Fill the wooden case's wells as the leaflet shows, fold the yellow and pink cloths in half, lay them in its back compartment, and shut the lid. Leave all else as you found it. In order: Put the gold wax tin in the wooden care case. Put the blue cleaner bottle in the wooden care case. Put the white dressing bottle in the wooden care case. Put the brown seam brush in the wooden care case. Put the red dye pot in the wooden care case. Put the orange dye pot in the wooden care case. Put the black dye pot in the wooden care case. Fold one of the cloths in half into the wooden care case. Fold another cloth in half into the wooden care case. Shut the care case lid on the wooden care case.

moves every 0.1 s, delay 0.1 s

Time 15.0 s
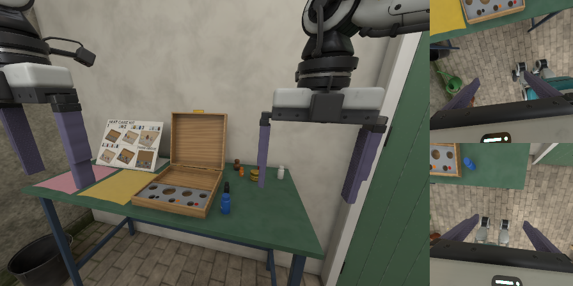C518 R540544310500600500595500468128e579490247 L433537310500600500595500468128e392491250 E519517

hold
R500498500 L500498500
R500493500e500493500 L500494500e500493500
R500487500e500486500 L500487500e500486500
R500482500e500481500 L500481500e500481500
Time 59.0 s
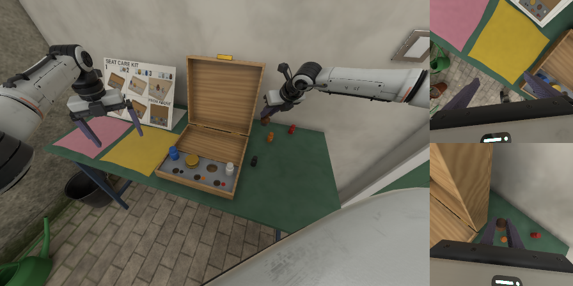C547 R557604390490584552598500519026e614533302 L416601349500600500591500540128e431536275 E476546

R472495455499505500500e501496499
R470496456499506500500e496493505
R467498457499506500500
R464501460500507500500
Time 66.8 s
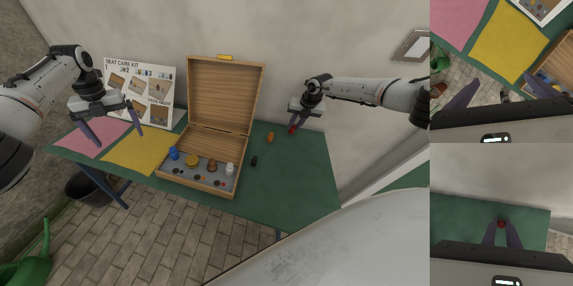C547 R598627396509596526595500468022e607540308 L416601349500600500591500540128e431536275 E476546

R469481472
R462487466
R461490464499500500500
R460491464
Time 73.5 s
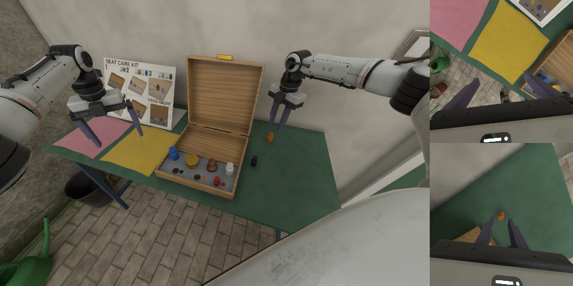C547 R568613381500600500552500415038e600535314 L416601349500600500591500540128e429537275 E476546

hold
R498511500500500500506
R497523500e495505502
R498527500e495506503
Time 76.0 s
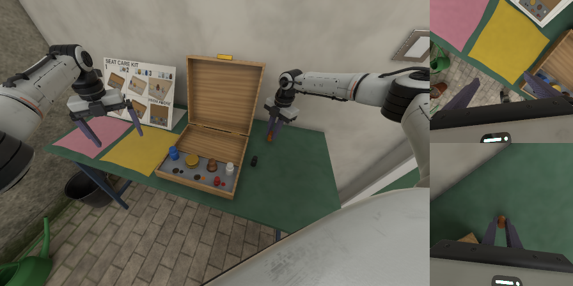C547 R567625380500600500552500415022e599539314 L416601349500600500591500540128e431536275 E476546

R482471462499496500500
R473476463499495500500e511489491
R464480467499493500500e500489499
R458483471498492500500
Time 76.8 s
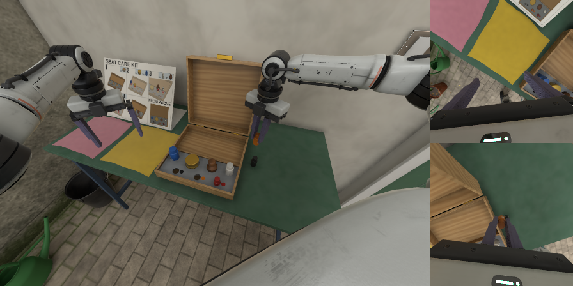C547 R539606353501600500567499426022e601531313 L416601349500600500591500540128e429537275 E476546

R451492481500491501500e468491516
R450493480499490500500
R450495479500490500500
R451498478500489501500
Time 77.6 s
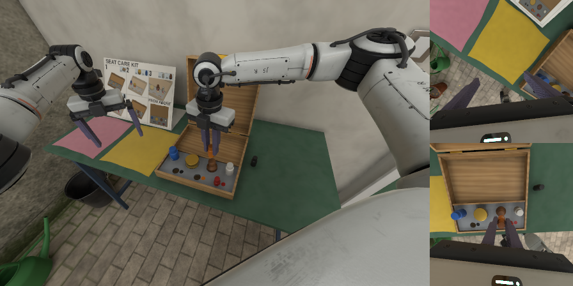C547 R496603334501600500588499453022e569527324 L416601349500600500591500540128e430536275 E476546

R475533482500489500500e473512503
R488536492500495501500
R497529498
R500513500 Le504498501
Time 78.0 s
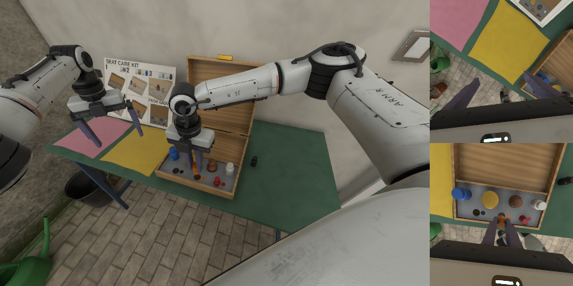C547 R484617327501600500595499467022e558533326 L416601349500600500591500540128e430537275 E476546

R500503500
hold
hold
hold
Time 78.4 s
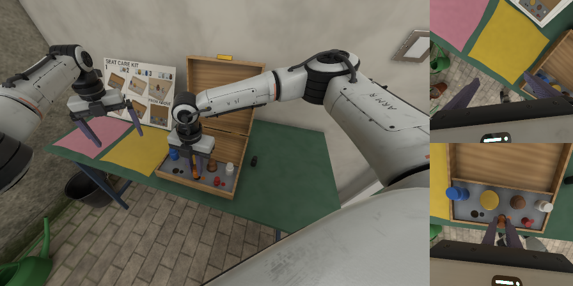C547 R484621327500600500595500467022e557535326 L416601349500600500591500540128e430536275 E476546

R501506501
R502513501
R501517500
R500515500
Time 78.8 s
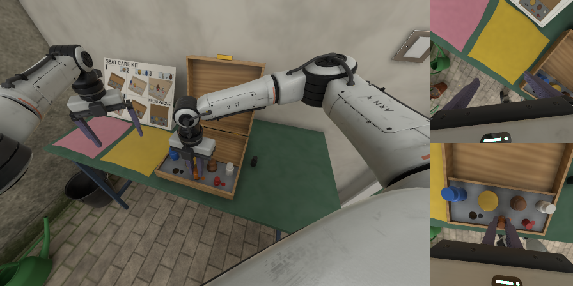C547 R485624327500600500595500467022e557537326 L416601349500600500591500540128e430536275 E476546

R500509500 Le503499501
hold
hold
hold
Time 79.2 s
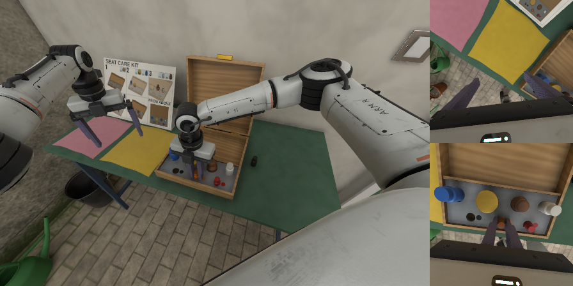C547 R485628327500600500595500467022e557539326 L416601349500600500591500540128e430536275 E476546

R500500500500500500516
hold
hold
hold
hold
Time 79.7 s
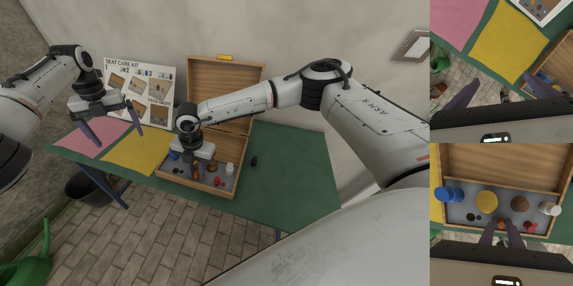C547 R485628327500600500595500467038e557539326 L416601349500600500591500540128e430536275 E476546

hold
hold
R501496500 L502500497
R501491500500499500500 L503500491
R500488500 L503500487
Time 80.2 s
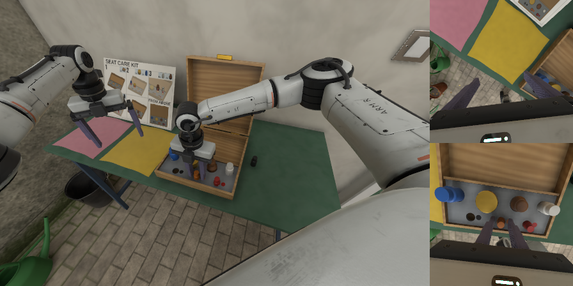C547 R485627327500600500595500467038e557539326 L417601348500600500592500540128e426538274 E476546

R501489500 L504500486
R502489500 L505500487
R507486501500497500500 L506500482
R517481504500492499500 L509500471
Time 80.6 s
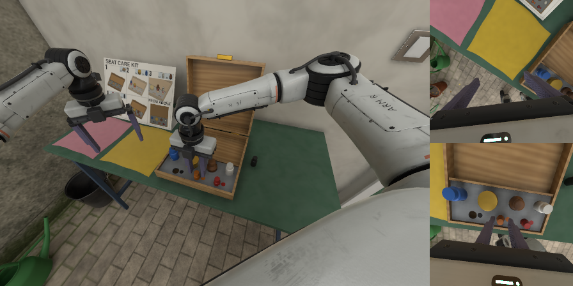C547 R486621327500600500595500469038e558536326 L419601342500600501591500540128e412543268 E476546

R526478506500489499500 L512501461
R533479506500487500500 L514500457
R537481507500485500500 L515500456e474510476
R538481508500484500500 L514500459e478501479
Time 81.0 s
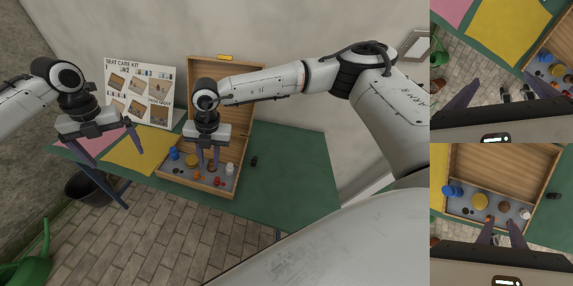C547 R498612330500600500599500486038e570532325 L424601325499600501591500540128e398549258 E476546

R536481508499485499500 L511500467e483496483
R532484506499487499500 L506500482e491495491
R525488505500490499500
R514494503500495499500
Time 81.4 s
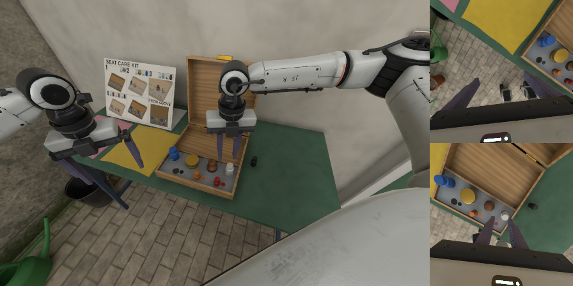C547 R513605333500600500600500508038e586529320 L428602313500600501591500540128e390549250 E476546

hold
hold
hold
R500500500500500500500 B500500501
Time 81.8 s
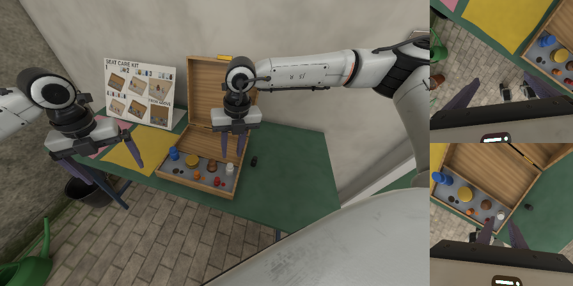C547 R515604333500600500599500511038e589529319 L428602313500600500591500540128e390549250 E476546

B500500508
B500500521
R499500500 L499500499 B500500535
R498500500 L498500499 B500500547
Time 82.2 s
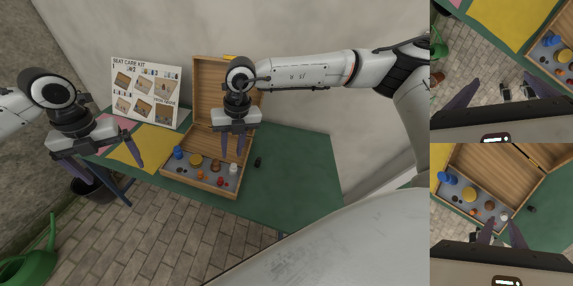C547 R515604333500600500599500511038e590529318 L428602313500600500591500540128e390549252 E476546

B500500557
B500500565
L500500499 B500500570
B500500572
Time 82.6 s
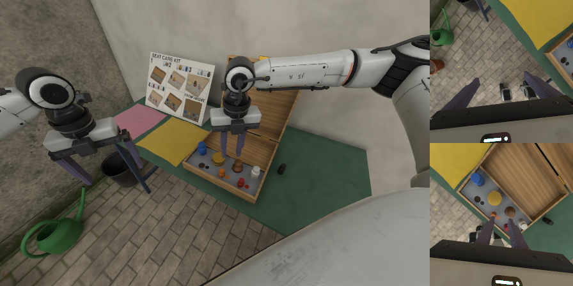C547 R515604333500600500599500511038e591529317 L428602313500600500591500540128e391549253 E476546

B500500570
L500500500 B500500567
R500500500 B500500561
B500500552
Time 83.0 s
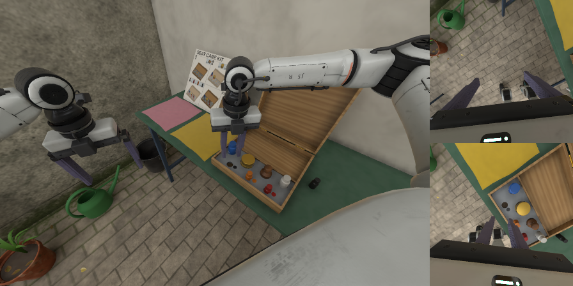C547 R515604333500600500599500511038e591529317 L428602313500600500591500540128e391549252 E476546

B500500540
R501500500 L501500501 B500500527
B500500514
R502500500 L502500501 B502500504
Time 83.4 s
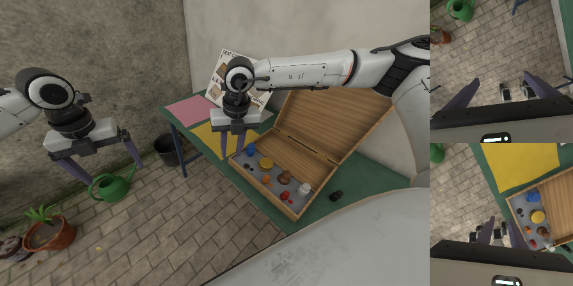C547 R515604333501600500599499511038e589529319 L428602313500600500591500540128e390549250 E476546

B509500499
B518500499
B527500500
B536500500
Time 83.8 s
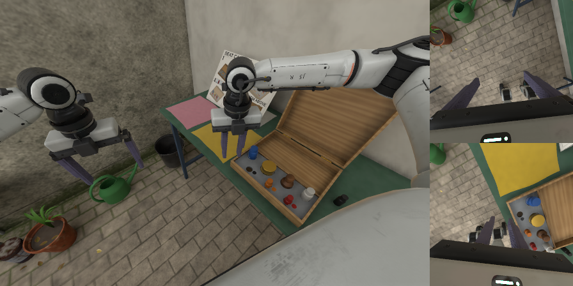C547 R515604333500600500599500511038e589529318 L428602314500600500591500540128e391549249 E476546

B543500500
B550500500
B555500500
B560500500
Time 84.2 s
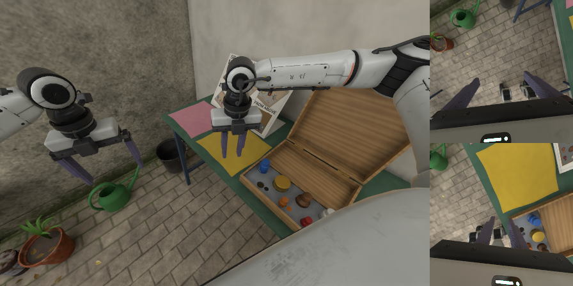C547 R515604333500600500599500511038e590529316 L428602314500600500591500540128e391549247 E476546

B564500500
B566500500
B567500500
B568500500
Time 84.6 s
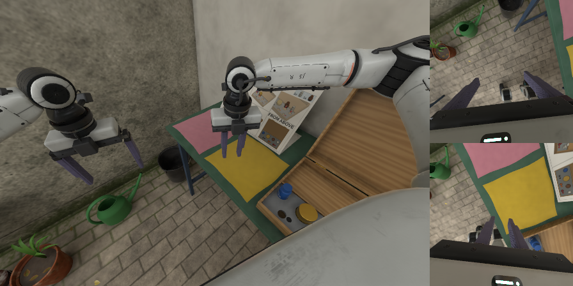C547 R515604333500600500599500511038e590529316 L428602313500600500591500540128e392549247 E476546

B567500500
B565500500
B561500500
B556500500
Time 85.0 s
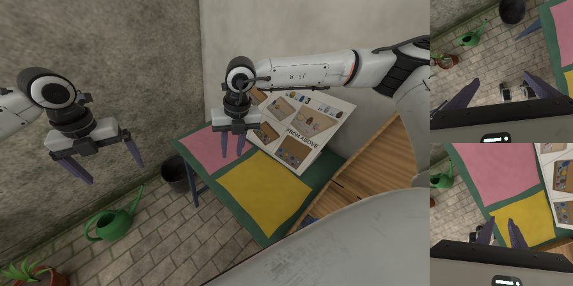C547 R515604333500600500599500511038e590529316 L428602313500600500591500540128e392549247 E476546

B551500500
B545500499
B538500499
B530500500
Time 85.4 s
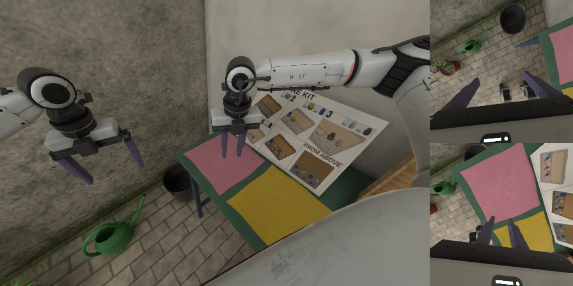C547 R515604333500600500599500511038e589529317 L428602313500600500591500540128e391549248 E476546

L500499499 B521500500
B512500500
hold
B500500496
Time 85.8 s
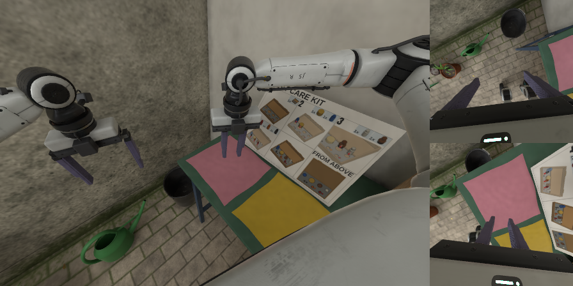C547 R515604333500600500599500511038e589529319 L428602313500600500591500540128e390549250 E476546

B499500488
B500500481
B501500474
B501500467
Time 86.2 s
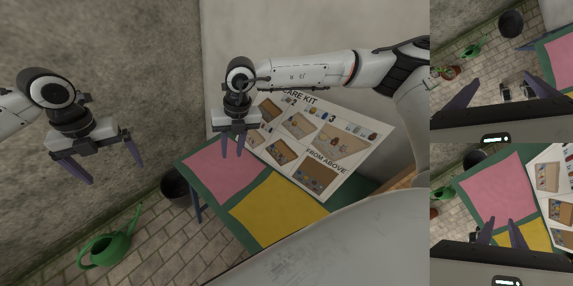C547 R515604333500600500599500511038e588529320 L428602313500600500591500540128e390549249 E476546

R501500500 L501500500 B500500461
B500500455
B500500449
L500500501 B500500443
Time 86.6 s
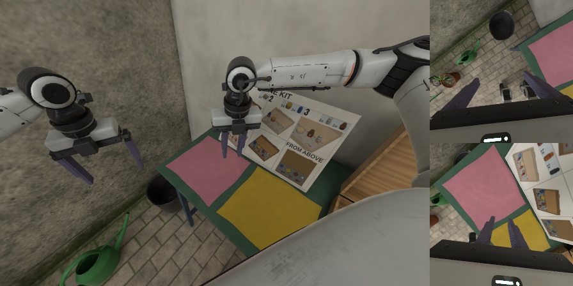C547 R516604333500600500599500511038e587529321 L428602313500600500591500540128e389549248 E476546

B500500438
B500500434
B500500430
R501500500 B500500426
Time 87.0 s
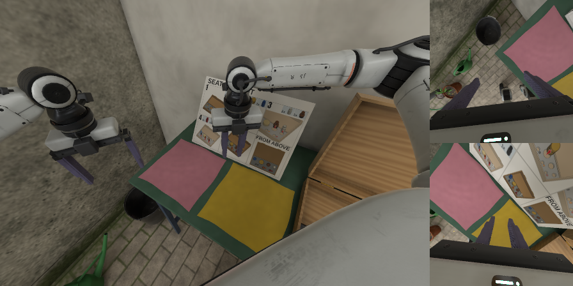C547 R516604333500600500599500511038e586529321 L428602314500600500591500540128e389549247 E476546

L501500500 B500500423
B500500421
B500500420
B500500419
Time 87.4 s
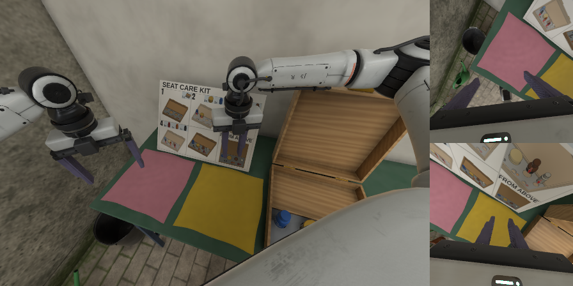C547 R516604333500600500599500511038e586529321 L428602314500600500591500540128e389549247 E476546

B500500418
B500500418
B500500419
B500500420
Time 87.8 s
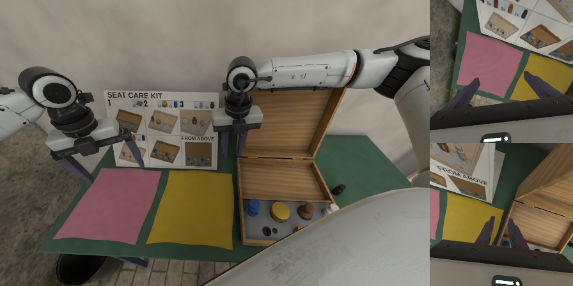C547 R516604333500600500599500511038e586529321 L428602314500600500591500540128e389549247 E476546

B500500422
B500500425
B500500429
B500500433
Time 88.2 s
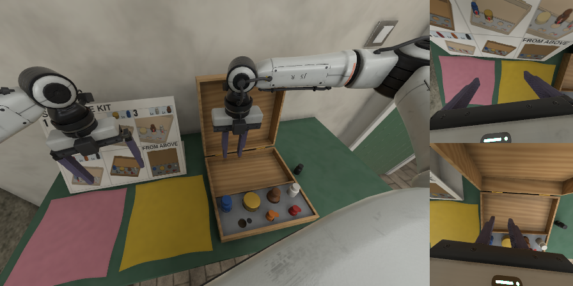C547 R516604333500600500599500511038e586529321 L428602314500600500591500540128e389549247 E476546

B500500437
B500500441
R499500500 L499500500 B500500447
B500500453
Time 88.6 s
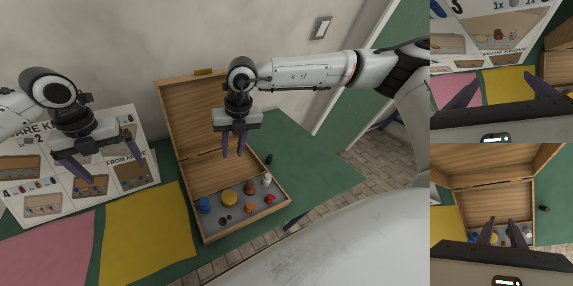C547 R516604333500600500599500511038e587529320 L428602314500600500591500540128e390549248 E476546

B500500459
B500500465
B500500472
B500500479
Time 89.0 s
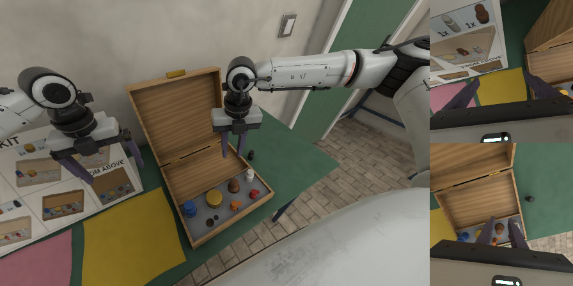C547 R515604333500600500599500511038e588529320 L428602314500600500591500540128e390549249 E476546

R499500500 L499500499 B500500486
B500500493
hold
hold
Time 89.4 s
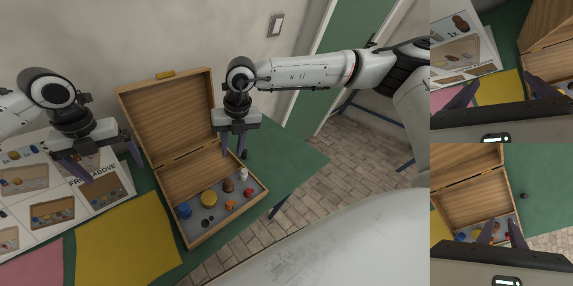C547 R515604333500600500599500511038e589529319 L428602313500600500591500540128e390549250 E476546

R507504509500495500506 L500500484
R515509519500489500500 L500500467
R520511524500485500500 L500500461
R523512528500483500500 L501500464
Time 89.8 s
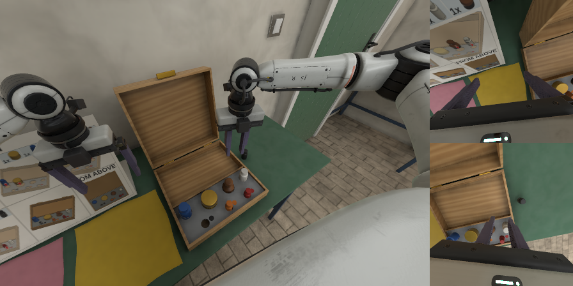C547 R520606339500600500598500522041e591530318 L428602304500600501591500540128e386550245 E476546

R524514529500482500500 L501500479
R523514529500483500500 L500500493
R520512526501485500500
R516509521501487500500
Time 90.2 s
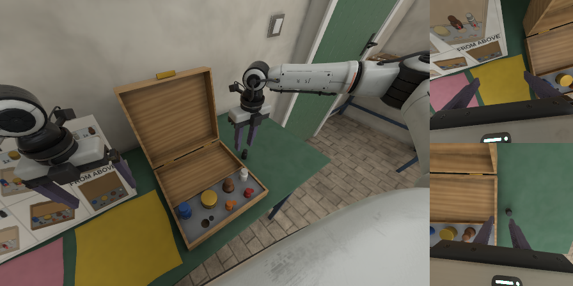C547 R530612351500600499589500546044e595534316 L428602296500600501591500540128e382551239 E476546

R509505512501492500500
R503501504
hold
hold
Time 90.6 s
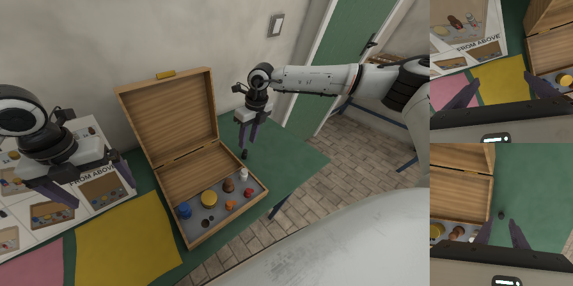C547 R533614355500600500583500555044e596535316 L428602296500600500591500540128e382551239 E476546

R501511501
R502522501
R501526500e496506502
R500525500
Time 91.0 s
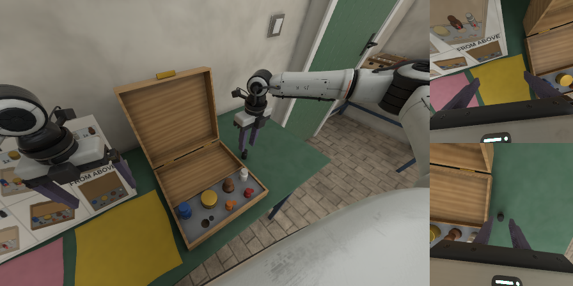C547 R534620356500600500584500555044e596537316 L428602296500600500591500540128e382551239 E476546

R500523500
R501521500
R500513500
hold
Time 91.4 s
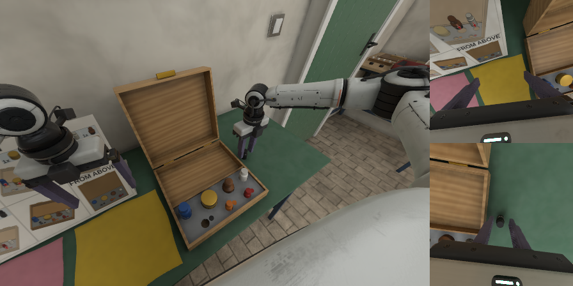C547 R534630356500600500584500555044e594540317 L428601297500600500591500540128e382551239 E476546

hold
hold
hold
hold
R500500500500500500472
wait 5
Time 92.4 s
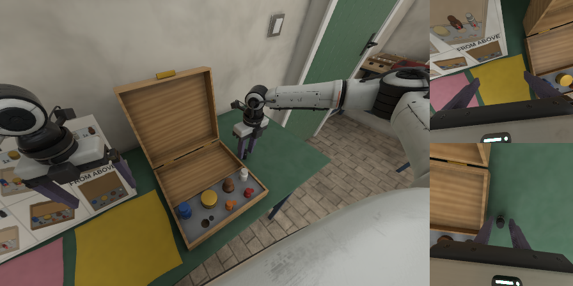C547 R534630356500600500584500555044e594540317 L428601297500600500591500540128e382551239 E476546

hold
hold
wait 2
R499492498
R496479494
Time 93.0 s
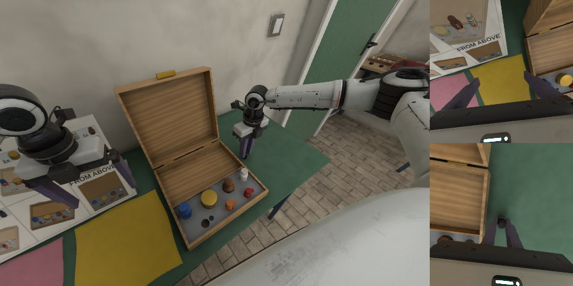C547 R534630356500600500584500555022e594540317 L428601297500600500591500540128e382551239 E476546

R490470484
R484470471
R479473463
R478475461
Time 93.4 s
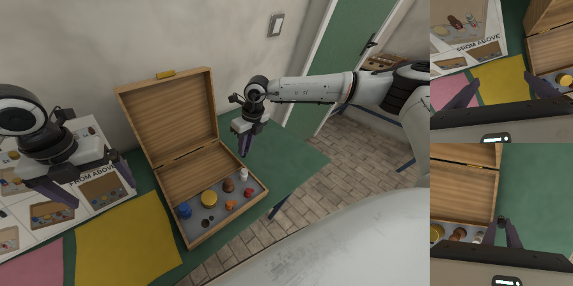C547 R529619348500600501584500555022e596536316 L428601297500600500591500540128e382551239 E476546

R477476460e490486504
R476479459
R476483458499501500500
R475489456
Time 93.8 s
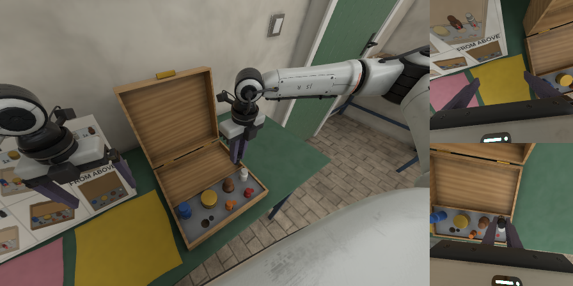C547 R519608331500600501584499555022e593531318 L428601297500600500591500540128e382551239 E476546

R474494456
R474500456
R474506456
R475512456e460500509
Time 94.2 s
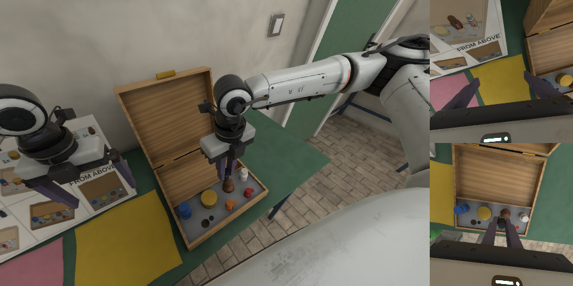C547 R508606311500600501584499554022e581529322 L428601297500600500591500540128e382551239 E476546

R475515457
R475517458
R481521466
R489527479
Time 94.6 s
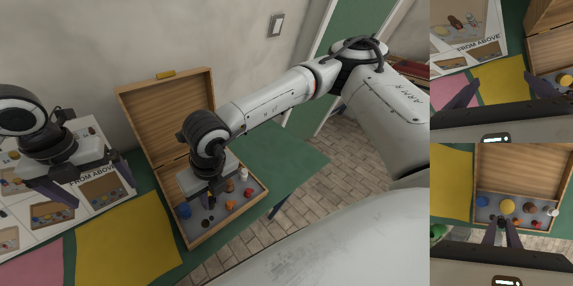C547 R497612292501600501584499554022e562530325 L428602297500600500591500540128e382551239 E476546

R495523491
R498512498
hold
hold
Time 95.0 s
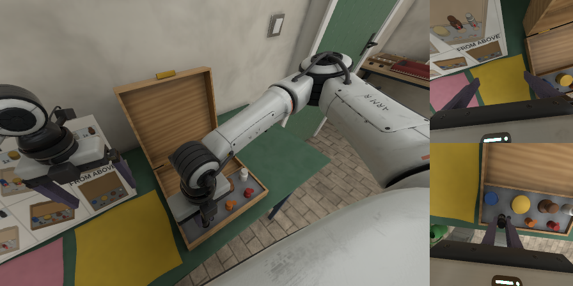C547 R493621286500600500584500554022e555536326 L428602296500600500591500540128e382551239 E476546

hold
hold
R500507500
R500514501
R500516501
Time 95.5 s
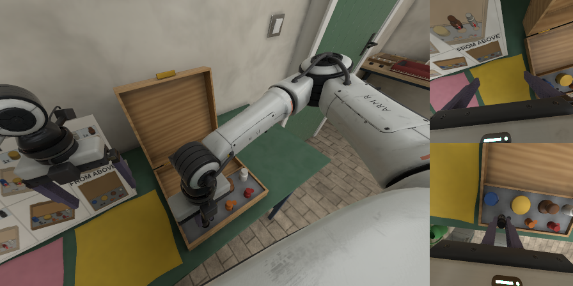C547 R493622286500600500584500554022e555537326 L428602297500600500591500540128e382551239 E476546

R500515500
R500509500
hold
hold
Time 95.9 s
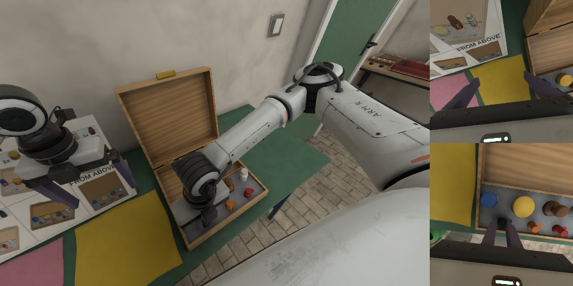C547 R493628287500600500584500554022e554540326 L428602296500600500591500540128e382551239 E476546

R500500500
hold
E508500
E532500
E564500
E591500
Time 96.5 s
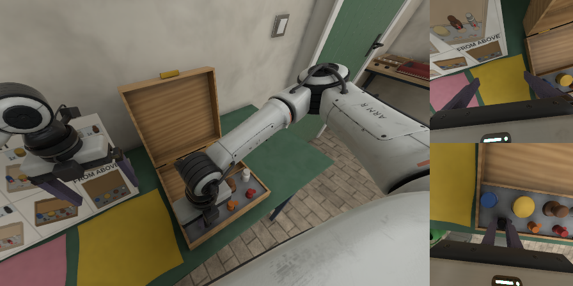C547 R496628287500600500586500551022e558541323 L431602299500600500593500537128e383551244 E478546

E602500
E593500
E564500
hold
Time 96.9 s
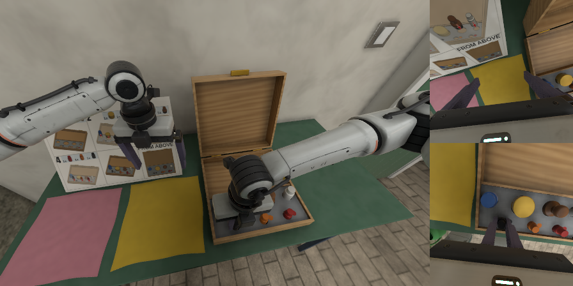C547 R519628284500600500599500512022e591541293 L465602321500600500600500497128e399551289 E502546

hold
hold
hold
hold
